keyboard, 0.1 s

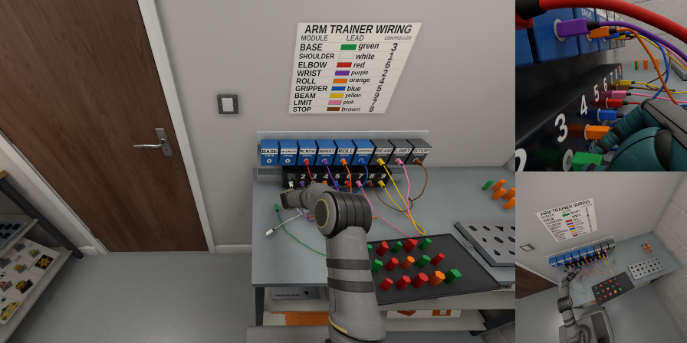R 247 607 640, 15 57 81, 98 -16 -8, 1, tips 13 30 104, 13 49 105, 6 37 53. Base. Camera 666, 0 63 77, 100 0 0

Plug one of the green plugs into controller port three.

> a1 w2 x1 thumb 0 1 -1 index 1 -1 -1
